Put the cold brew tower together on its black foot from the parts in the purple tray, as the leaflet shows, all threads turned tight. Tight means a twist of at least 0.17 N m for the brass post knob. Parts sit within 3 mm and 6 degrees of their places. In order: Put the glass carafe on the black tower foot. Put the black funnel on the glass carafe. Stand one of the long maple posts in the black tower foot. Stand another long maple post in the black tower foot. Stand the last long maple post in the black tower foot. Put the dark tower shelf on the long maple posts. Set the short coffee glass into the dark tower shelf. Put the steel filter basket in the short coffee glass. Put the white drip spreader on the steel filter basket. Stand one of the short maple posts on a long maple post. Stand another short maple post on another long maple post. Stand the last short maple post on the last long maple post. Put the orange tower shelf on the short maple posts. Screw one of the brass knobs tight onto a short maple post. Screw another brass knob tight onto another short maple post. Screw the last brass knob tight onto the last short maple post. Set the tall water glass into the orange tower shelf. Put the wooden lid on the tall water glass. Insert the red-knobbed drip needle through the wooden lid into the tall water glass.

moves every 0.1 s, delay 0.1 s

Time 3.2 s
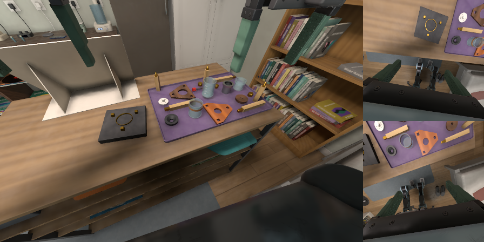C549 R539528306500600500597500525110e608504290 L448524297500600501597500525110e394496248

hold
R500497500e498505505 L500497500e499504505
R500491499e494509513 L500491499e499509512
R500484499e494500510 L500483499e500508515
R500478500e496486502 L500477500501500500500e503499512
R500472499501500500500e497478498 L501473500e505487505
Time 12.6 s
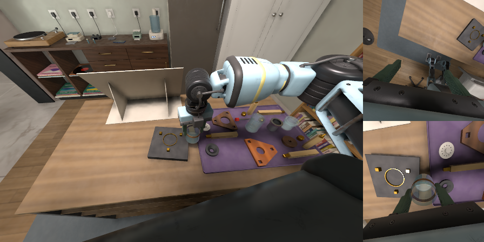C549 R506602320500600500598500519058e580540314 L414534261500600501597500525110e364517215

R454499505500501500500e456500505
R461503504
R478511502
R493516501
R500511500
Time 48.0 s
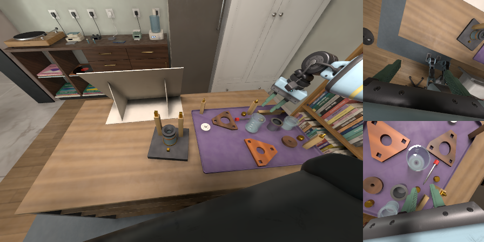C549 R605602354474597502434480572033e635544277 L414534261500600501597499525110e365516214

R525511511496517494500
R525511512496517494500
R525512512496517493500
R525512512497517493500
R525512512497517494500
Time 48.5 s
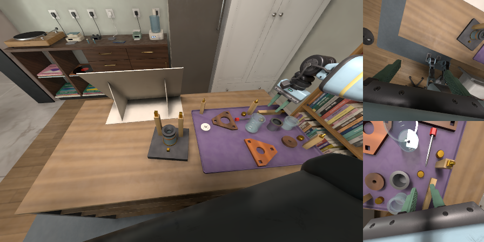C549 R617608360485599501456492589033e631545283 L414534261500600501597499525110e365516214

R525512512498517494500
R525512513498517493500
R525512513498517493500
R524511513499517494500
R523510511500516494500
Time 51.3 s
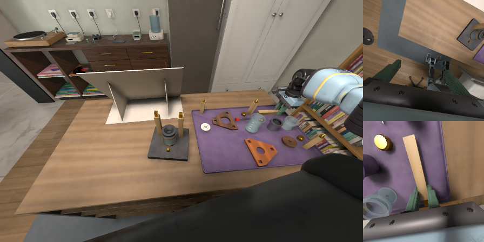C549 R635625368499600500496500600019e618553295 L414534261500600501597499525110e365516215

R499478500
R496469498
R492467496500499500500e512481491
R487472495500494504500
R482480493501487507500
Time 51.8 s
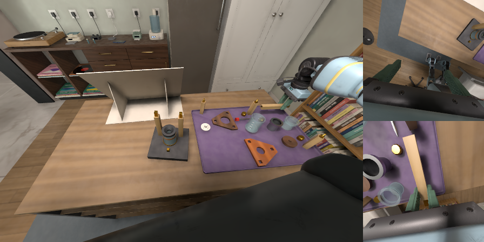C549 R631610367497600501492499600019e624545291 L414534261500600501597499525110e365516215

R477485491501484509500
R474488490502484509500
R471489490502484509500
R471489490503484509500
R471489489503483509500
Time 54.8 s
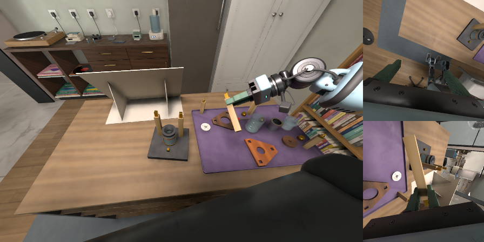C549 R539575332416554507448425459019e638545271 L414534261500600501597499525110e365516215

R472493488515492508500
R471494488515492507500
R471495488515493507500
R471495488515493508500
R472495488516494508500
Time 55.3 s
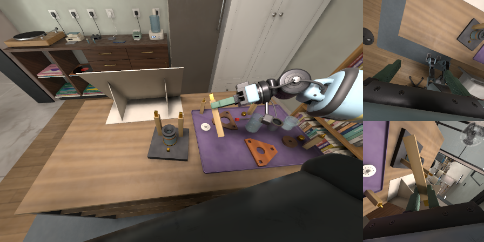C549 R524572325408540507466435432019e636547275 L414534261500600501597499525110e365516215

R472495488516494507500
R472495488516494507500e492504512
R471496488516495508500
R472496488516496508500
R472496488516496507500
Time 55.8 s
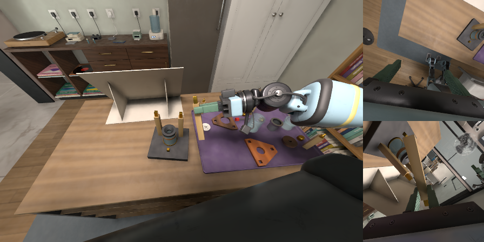C549 R508570319403524508482456412019e631551282 L414534261500600501597499525110e365516215

R472495488517497507500
R472496488517497507500
R473496488517498507500
R474498488516498507500
R476501490517498508500
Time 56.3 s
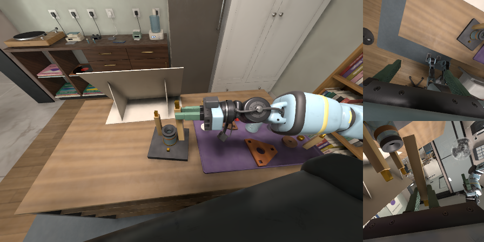C549 R493568313401509508491484402019e622559290 L414534261500600501597499525110e365516215

R480506492516499507500
R484514492511500505500
R487521493
R491527496501500501500
R496529498
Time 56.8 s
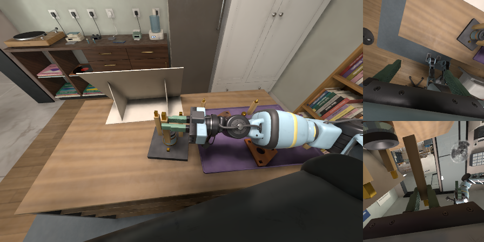C549 R485576309400499508492500400019e615575290 L414534261500600501597499525110e365516215

R499528499
R500523499
R500514499
R500505500
hold
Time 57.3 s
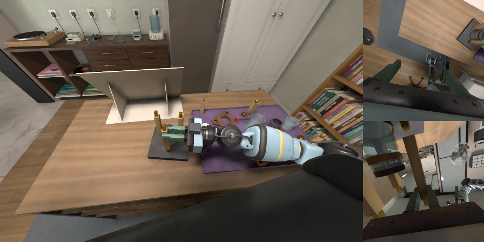C549 R485586309400499508492500400019e613588283 L414534261500600501597499525110e365516215

hold
hold
R500504500
R500509500
R499510500
R499508500
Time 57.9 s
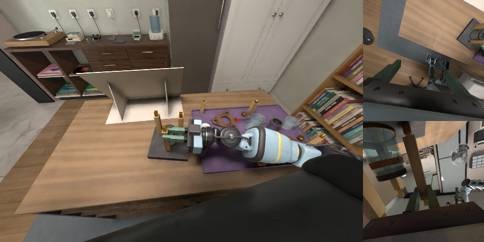C549 R484589309400499508492500400019e612591281 L414534261500600501597499525110e365516215

R500505500
hold
hold
hold
R500502500
R500505500
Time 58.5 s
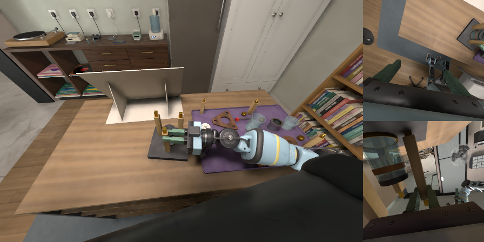C549 R484591309400500508492500400019e612593279 L414534261500600501597499525110e365516215

R500506500
R500505500
R500503500
hold
hold
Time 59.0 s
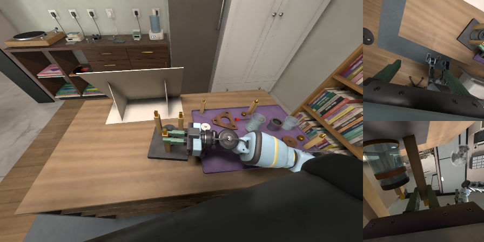C549 R484593309400499508492500400019e611595278 L414534261500600501597499525110e365516215

R500502500500500500511
hold
hold
hold
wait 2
R500488500
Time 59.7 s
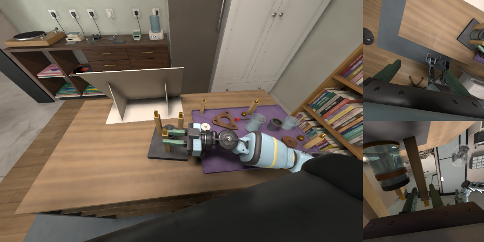C549 R484593309400499508492500400030e611596277 L414534261500600501597499525110e365516215

R500476500
R501466501
R502462501500500499500
R508470502499499495500
R515483504498500492500
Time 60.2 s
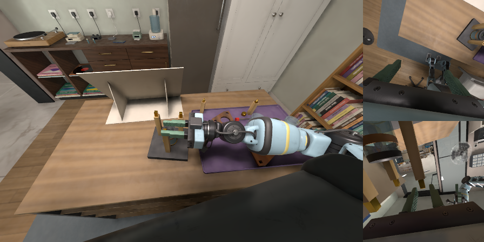C549 R486577309400502508492500400030e616573290 L414534261500600501597499525110e365516215

R524494506496500488500
R532503508495500484500
R536507508495501482500
R537509508495501482500e518468484
R537510509495501482500
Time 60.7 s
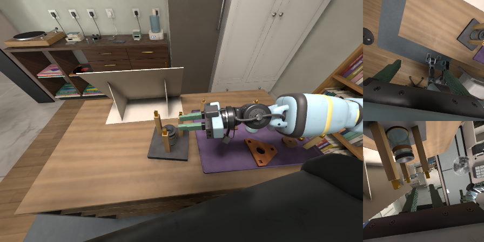C549 R502578313405531508490494401030e627547287 L414534261500600501597499525110e365516215

R537513511495501481500
R537516515495501481500
R537520518495502482500
R534520518496502483500
R530520517496502483503
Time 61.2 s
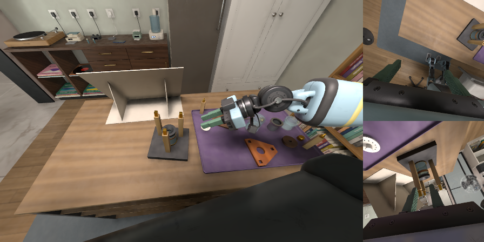C549 R522587321421561506483489402030e633543280 L414534261500600501597499525110e365516215

R525518516496502483500
R521517515496503482500e493491510
R520518514497503482500e489490513
R521518515497503482500
R521518515497503482500
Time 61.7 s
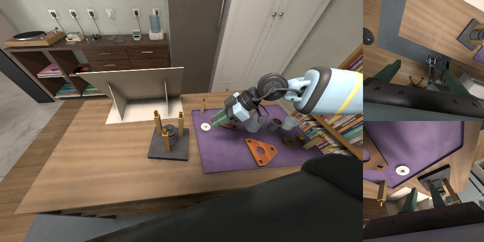C549 R535597329445584505475489404033e629540285 L414534261500600501597499525110e365516215

R522519516497503481504
R522520517497503481500
R522519518497504481503
R523520519498504481500
R523521520498504482500
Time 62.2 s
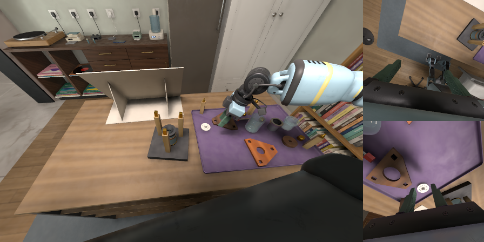C549 R548609340481598502464495407038e621538294 L414534261500600501597499525110e365516215

R521521519498503483500
R519518517499503484500e479496516
R512511511500502489500e485497511
R504504504e494498504
R501501500
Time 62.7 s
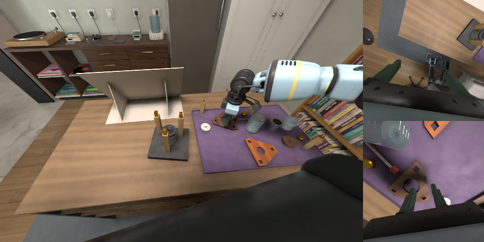C549 R555616346500600500460500408038e613537300 L414534261500600501597499525110e365516214

hold
hold
hold
hold
R500505500
R500511500
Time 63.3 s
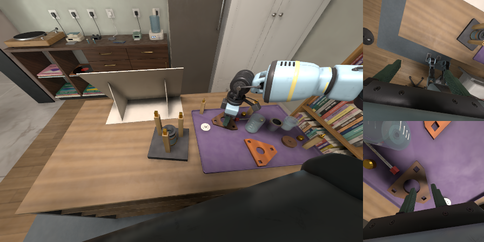C549 R555617346500600500460500408038e612538300 L414534261500600501597499525110e364517215

R500515500
R500516500
R500515500
R500511500
R500506500
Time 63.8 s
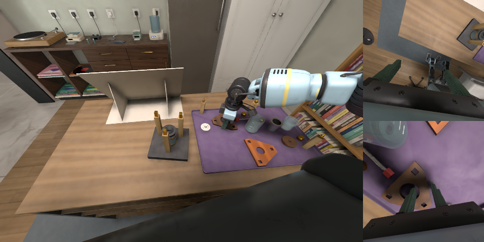C549 R555625346500600500460500408038e611541301 L414534261500600501597499525110e364516215

hold
hold
R500500500500500500462
hold
hold
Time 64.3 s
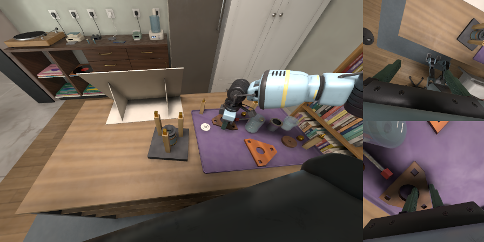C549 R555625346500600500460500408024e611541301 L414534261500600501597499525110e364517215

hold
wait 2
R500489500
R500476500
R499465500
R498460499
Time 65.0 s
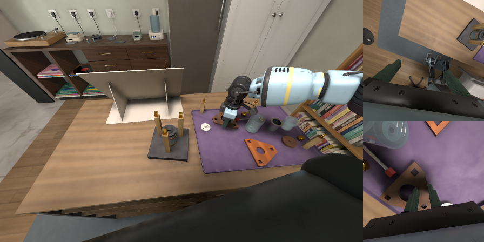C549 R555618346500600500460500408024e613538300 L414534261500600501597499525110e364516214

R494461497500498500500
R490464495500495500500e499483499 Le500501500
R486469493499490500500
R482473492499485500500
R479475491500482500500
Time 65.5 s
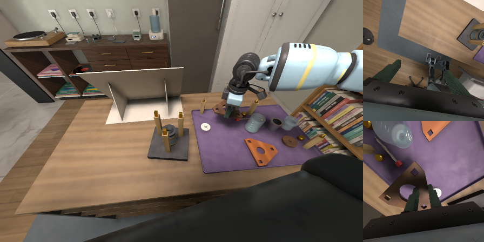C549 R550598343499600500471500404024e612530300 L414534261500600501597499525110e365516215

R477477489500482500500
R476478488500482500500
R475479488500482500500
R475480489500482500500
R475480489500482500500e483487506
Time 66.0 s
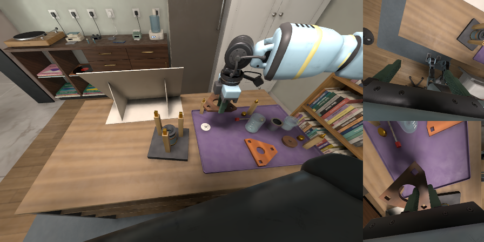C549 R537586337500600500505500400024e605525303 L414534261500600501597499525110e365516214

R476482489500482500500e484487505
R475484488500482500500
R474486487500482500500
R472488487500482500500
R470489486500482501500
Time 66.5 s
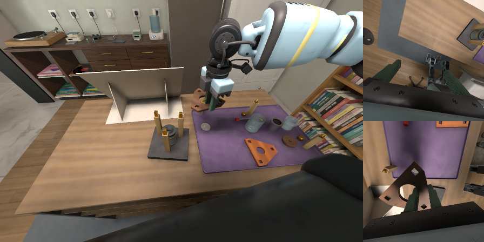C549 R523577330500600501539501408024e595519306 L414534261500600501597499525110e365516214

R469491485500482500500
R469493485500482500500e473492506
R468495485500483500500
R468496486500483500500
R469498486500482500500
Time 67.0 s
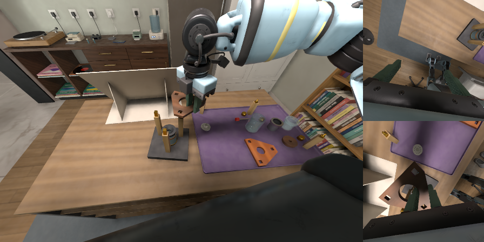C549 R506573322500600501567501426024e581516310 L414534261500600501597500525110e365516215

R472502487500484501500
R477507489500486501500
R486512493500492500500
R495515497
R500511500e500503501
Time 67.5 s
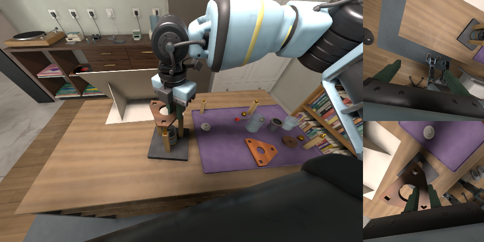C549 R494576317500600501583500444024e571519312 L414534261500600501597499525110e365516215

Re501497499
hold
R500499499500499500500
hold
hold
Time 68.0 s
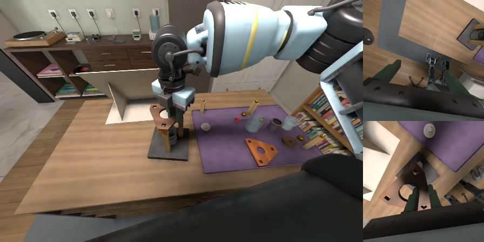C549 R494578317500600501583501444024e571518312 L414534261500600501597499525110e365516214

hold
R500504501
R500507501
R500508500
R500507500
R500506500
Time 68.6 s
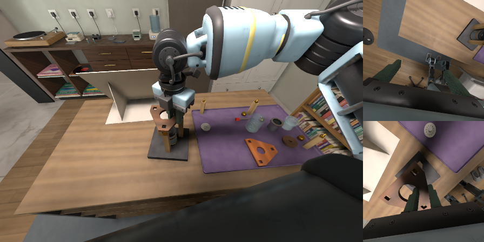C549 R494581317500600500583501444024e571520312 L414533261500600501597499525110e365516214

R500505500
R500503500
hold
R500500500
hold
R500501500
R500506500
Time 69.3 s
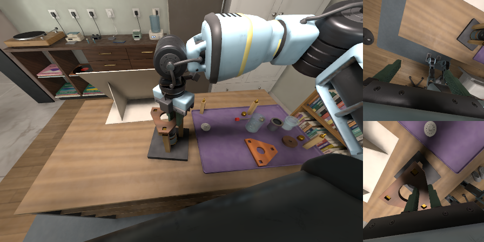C549 R494583317500600501583501444024e571521312 L414533261500600501597499525110e365516214

R500511500
R500512500
R500510500
hold
hold
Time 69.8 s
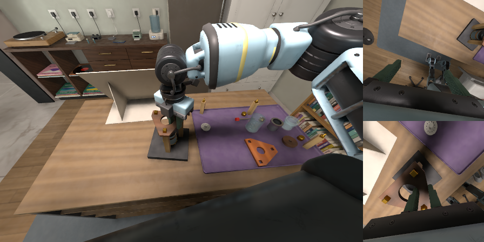C549 R494588317499600501583501444024e571523313 L414533261500600501597499525110e365516215

hold
R500502500500500500511
hold
hold
hold
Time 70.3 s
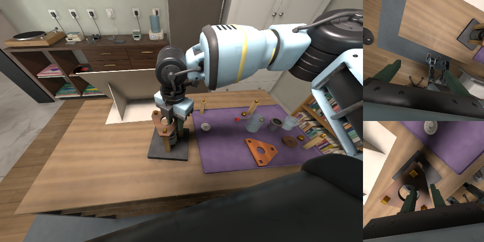C549 R494588317499600501583501444035e571523313 L414533261500600501597499525110e365516214

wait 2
R500489500
R502478500
R509471502500501500500
R520471504
R534481507500501500500
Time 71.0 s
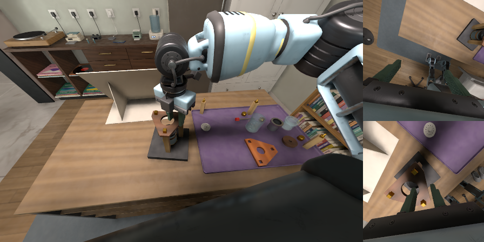C549 R497579317500600501582501443035e576519311 L414534261500600501597499525110e365516215

R545494510499502500500e543500491
R551501511499502500500e547503488
R551502510500502500500e545506486
R551502510500502500500e546508483
R550502510500502500500
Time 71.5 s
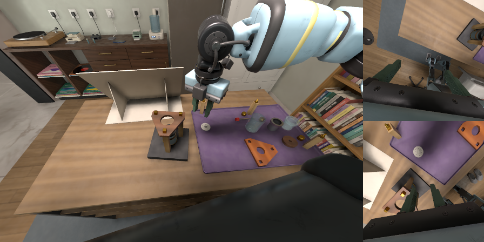C549 R522576322499600501581501441035e601521304 L414533261500600501597499525110e365516214

R551503510500502499500
R551505510500502499500
R550506510500502500500
R550507510500502500500e532510475
R549509510500502499500
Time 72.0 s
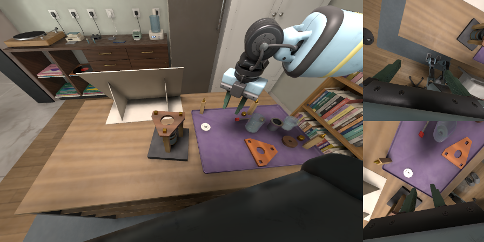C549 R550578328499600501578501438035e621528291 L414534261500600501597499525110e365516214

R549510510500502499506
R550512510499502499500
R550512510500503500512
R549514510500503500500
R549515510500502499506
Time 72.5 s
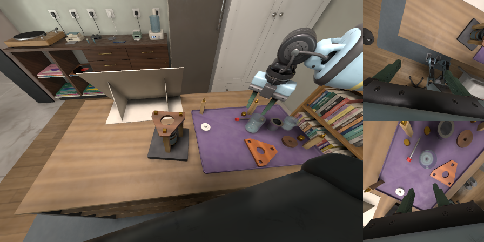C549 R578584333499600501575501434047e634536278 L414534261500600501597499525110e365516214

R548515510500502499500
R548516509500502500506
R548517509501502500500
R548517509501503499505
R548518509500503499500
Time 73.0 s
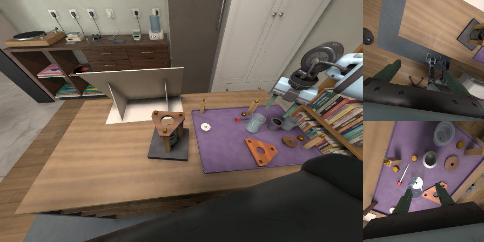C549 R604593338499600501573501431064e639541269 L414534261500600501597499525110e365516214

R548519509500502500506
R547518509500502500500
R545517509500502499503
R540515508
R531512506501501499500
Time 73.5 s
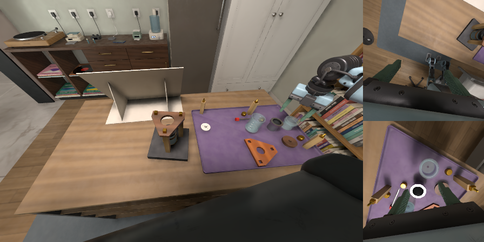C549 R629603343499600500570500428073e640543267 L414534261500600501597499525110e365516214

R516507504
R505502501
hold
hold
R500500500
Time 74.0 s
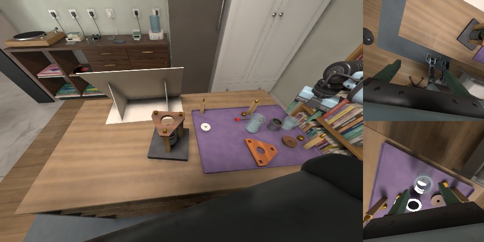C549 R636606345500600501569501428073e640543267 L414534261500600501597499525110e365516214

hold
hold
R500509500
R500518500
R500521500
R500518500
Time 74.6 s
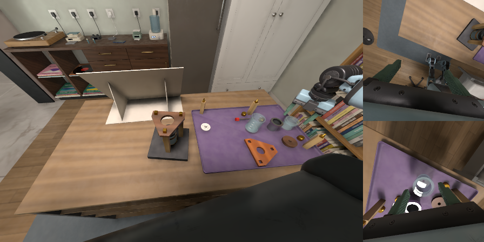C549 R635612345500600501569501428073e640544268 L414534261500600501597499525110e365516214

R500511500
hold
hold
R500500499500500500460
R500500499500500500460
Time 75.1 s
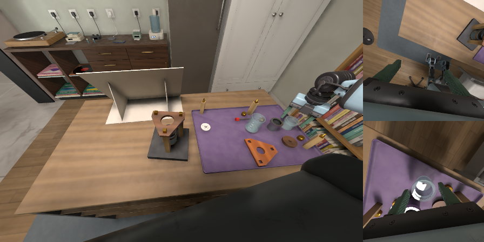C549 R635615345500600501569501428063e639544269 L414534261500600501597499525110e365516214

R500500500500500500460
R500500500500500500490
R500500500500500500490
R500500500500500500490
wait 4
R500489500
R499477500
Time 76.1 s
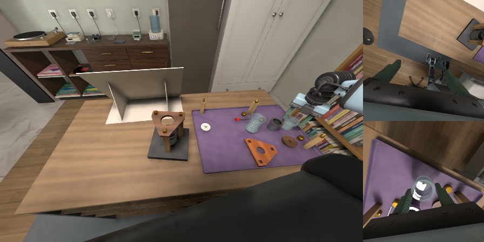C549 R635613344500600501569501428058e640544268 L414534261500600501597499525110e365516214

R494466500
R486462498
R472466496500500501500
R459472493
R452478492500501501500
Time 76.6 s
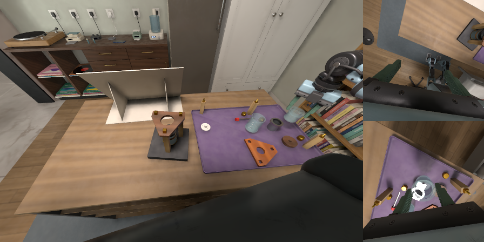C549 R621594342500600501569501428058e640542266 L414534261500600501597499525110e365516214

R450480492501501501500
R450480492501501502500
R449480492
R449481492e492491515 Le500500500
R449481492501501501500e490489516
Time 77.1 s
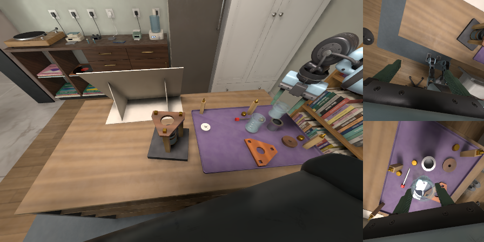C549 R597584338498600503568503427058e638540272 L414534261500600501597499525110e365516215

R449482492
R450484492
R449485492501500502500
R448485492
R448486491501501501500e478487525
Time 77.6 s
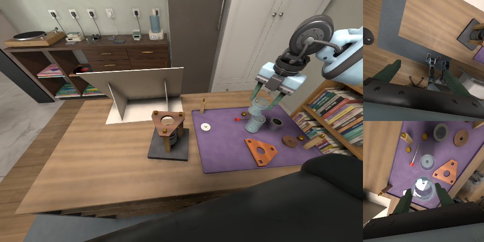C549 R569576334496600505567506426058e630535283 L414534261500600501597500525110e365516215

R447487492501501501500e474484526
R447489492e472486526
R448491491500500501500e470487525
R447492491501501502500e467486524
R447493492
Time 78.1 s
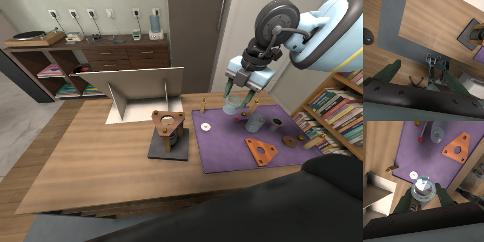C549 R540570329495600507566508425058e614527297 L414534261500600501597500525110e365516215

R447494492501500501500
R447496492501500501500
R447496492501501501500e458488517
R447496492501501501500
R447496492
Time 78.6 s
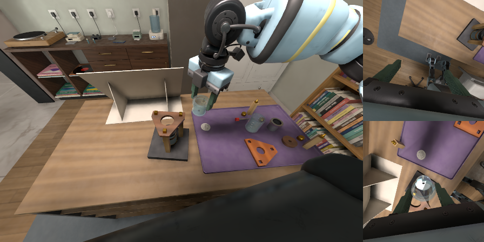C549 R511567325494600508565510425058e590521308 L414534261500600501597500525110e365516215

R447497492501500501500
R452501492502500502500
R460505493e464498504
R476511496e479500502
R491515499
